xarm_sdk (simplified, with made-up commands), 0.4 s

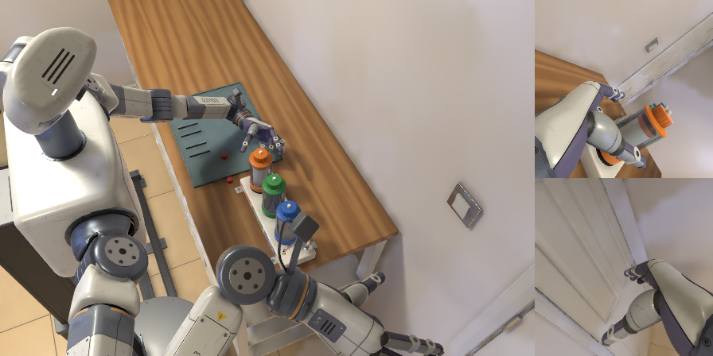R 435 -504 666, 88 0 -48, 6 -99 12, 96, tips 15 -12 123, 21 106 124, 4 106 125, -13 107 122, -28 104 102. L 525 234 136, -40 -92 0, -92 40 -2, 96, tips 15 12 123, 23 -104 125, 6 -106 126, -10 -40 70, -22 -39 62. Base. Camera 183 -637 1269, 23 54 -81, 93 -37 1
right.set_servo_cartesian([435.1, -504.0, 666.1, 166.4, -60.4, 15.3])
right.set_gripper_position(850)
right.move_thumb(14.9, -12.0, 123.1)
right.move_index(21.1, 105.6, 124.2)
right.move_middle(3.9, 106.3, 125.3)
right.move_ring(-12.6, 106.7, 121.6)
right.move_little(-28.1, 104.4, 102.2)
left.set_servo_cartesian([525.0, 234.2, 136.1, -88.3, -89.1, 154.5])
left.set_gripper_position(850)
left.move_thumb(15.1, 12.4, 123.0)
left.move_index(23.5, -104.4, 124.8)
left.move_middle(6.3, -106.2, 125.5)
left.move_ring(-9.9, -40.1, 70.4)
left.move_little(-21.6, -39.0, 62.0)
base.move(0.0, 0.0, 0.0)

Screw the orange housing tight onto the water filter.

left.set_servo_cartesian([525.0, 234.5, 152.5, -184.8, -79.4, 254.9])
left.set_gripper_position(586)
left.move_thumb(15.1, -7.1, 123.9)
left.move_index(23.4, -84.9, 125.2)
left.move_middle(6.3, -85.7, 124.6)
left.move_ring(-9.9, -40.0, 65.8)
left.move_little(-21.4, -38.9, 59.8)
